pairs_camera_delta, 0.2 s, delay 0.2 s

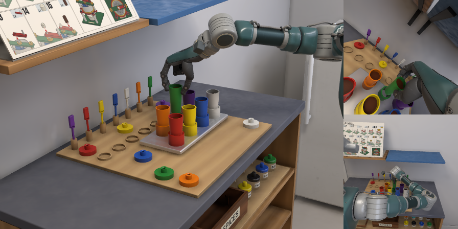R 11 -76 1426, -13 88 45, -88 -31 36, 32, tips 15 22 124, 24 69 125, 6 69 126, -10 41 56, -22 42 51. Base. Camera 613, -2 -92 -38

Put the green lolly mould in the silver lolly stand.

position x=+1 y=+2 z=-1 rotation rx=-0.2 ry=+0.0 rz=-0.2 grip=-15 thumb thumb_x=+1 thumb_y=+15 thumb_z=-3 index index_x=-1 index_y=-7 index_z=-1 middle middle_x=+0 middle_y=-7 middle_z=-3 ring ring_x=+0 ring_y=+2 ring_z=-1 little little_x=+0 little_y=+0 little_z=-1 | base forward=+0 left=+0 turn_left=+0.0
